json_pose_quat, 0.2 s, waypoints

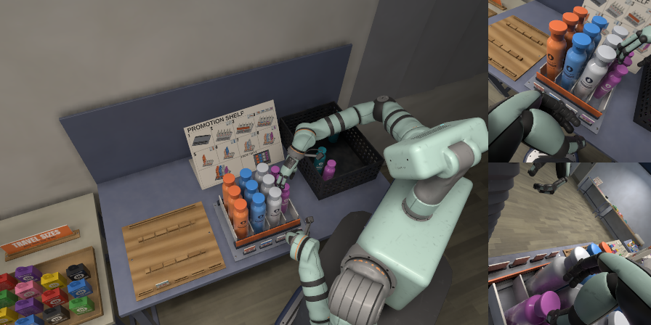R 403 -144 218, 0 0 -100, 12 99 0, 43, tips 13 12 104, 20 67 105, 6 67 105. L 234 13 238, -17 -78 -61, -80 -26 55, 13, tips 13 -27 104, 20 -52 106, 6 -52 105. Base. Camera 48 576 1348, 38 -49 -79, -80 -60 -1
{"right": {"position": [0.403, -0.144, 0.218], "rotation": [0.001, 0.061, 0.998, -0.001], "gripper": 0.043, "thumb": [0.013, 0.012, 0.104], "index": [0.020, 0.067, 0.105], "middle": [0.006, 0.067, 0.105]}, "left": {"position": [0.234, 0.013, 0.238], "rotation": [0.424, 0.782, -0.438, 0.131], "gripper": 0.013, "thumb": [0.013, -0.027, 0.104], "index": [0.020, -0.052, 0.106], "middle": [0.006, -0.052, 0.105]}, "base": [0.000, 0.000, 0.000]}

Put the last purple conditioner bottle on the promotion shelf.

{"right": {"position": [0.399, -0.154, 0.253], "rotation": [-0.001, 0.060, 0.998, -0.001], "gripper": 0.042, "thumb": [0.013, 0.011, 0.104], "middle": [0.005, 0.068, 0.105]}, "left": {"gripper": 0.012}}
